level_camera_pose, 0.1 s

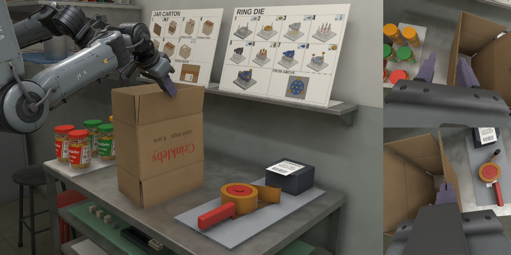R -59 179 1066, 42 73 54, 70 12 -71, 3. L -239 130 1201, 51 70 51, 71 0 -71, 47. Base. Camera 525, 0 26 97, 100 -1 0
R485545517542573554570512429003 L440533550551570551571500429047 B500500500

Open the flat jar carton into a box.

R485546517541574553570512430000 L447533545551569551570500429047
